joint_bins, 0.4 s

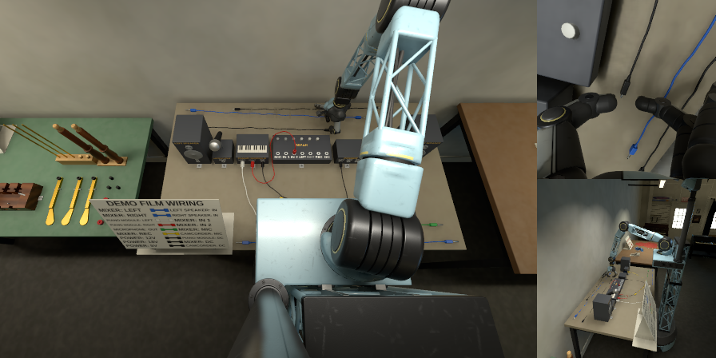R joints 13 70 3 95 -5 14 -21, 707 -109 54, 3 2 -100, 97 26 4, 25, tips 0 -25 158, 30 123 159, 0 23 160, -30 123 158. Torso joints 788. Base. Head 0 69. Camera -4 204 1113, 36 0 -93, 0 -100 0

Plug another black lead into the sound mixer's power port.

155 146 152 110 128 142 112 42 128 128 128 128 128 128 128 128 128 128 128 128 128 128 128 128 128 128
